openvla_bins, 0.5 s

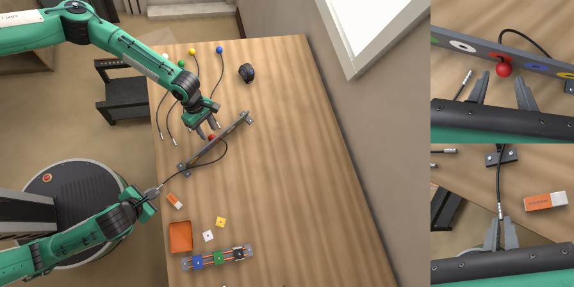R -208 165 812, 25 -17 95, 70 71 -6, 8. L -27 -42 867, 31 62 72, -67 68 -30, 42. Camera 1655, 10 -32 -94

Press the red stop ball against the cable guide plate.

128 128 128 128 128 128 0 136 140 135 124 133 127 98
